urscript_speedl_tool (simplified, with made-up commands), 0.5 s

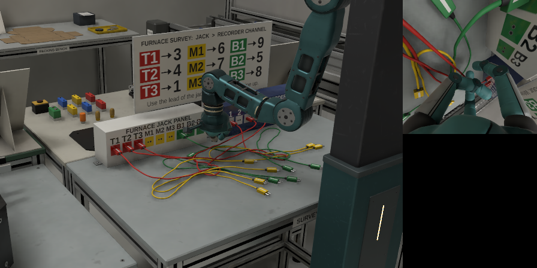R 70 683 1599, 12 78 61, 14 -62 77, 22, tips 0 29 104, 13 7 152, -12 7 152. Base. Camera 730, 1 39 92, 100 -3 0

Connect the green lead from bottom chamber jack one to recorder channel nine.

speedl(in_tool([0.004, -0.006, 0.015, 0.00, 0.00, 0.00]), a=5)
rq_move(217)
set_thumb([0.000, 0.000, 0.004])
set_index([0.000, 0.000, 0.000])
set_middle([0.000, 0.000, 0.000])
set_base([0.000, 0.000, 0.000])
